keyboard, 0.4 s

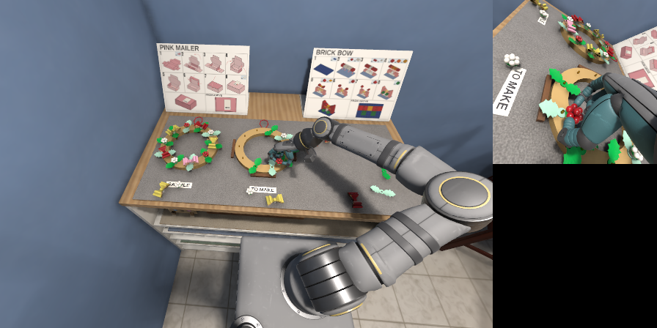R 121 582 421, -9 98 -16, -88 0 48, 12, tips 14 22 90, 15 56 92, 5 37 55. Base. Camera 1503, 0 81 58, 100 0 0

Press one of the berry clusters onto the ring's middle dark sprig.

> d18 w22 e6 x12
